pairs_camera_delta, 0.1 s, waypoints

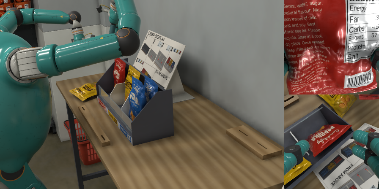R -128 -254 1664, -20 65 74, 14 -72 68, 59, tips 0 -40 146, 12 36 147, -12 36 147. L -296 -168 2019, 23 97 8, -18 12 -98, 93, tips 0 59 146, 12 -51 147, -12 -51 147. Base. Camera 672, -7 -93 -36

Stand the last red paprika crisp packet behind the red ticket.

R: position x=-31 y=-33 z=+62 rotation rx=+12.6 ry=-19.8 rz=-14.8 grip=+2 thumb thumb_x=+0 thumb_y=+0 thumb_z=+0 index index_x=+0 index_y=+2 index_z=+0 middle middle_x=+0 middle_y=+1 middle_z=-1 | L: position x=+46 y=-33 z=-88 rotation rx=-5.7 ry=+35.0 rz=-9.2 grip=-15 thumb thumb_x=+0 thumb_y=-4 thumb_z=+0 index index_x=+0 index_y=+3 index_z=+1 middle middle_x=+0 middle_y=+3 middle_z=+0 | base forward=+0 left=+0 turn_left=+0.0
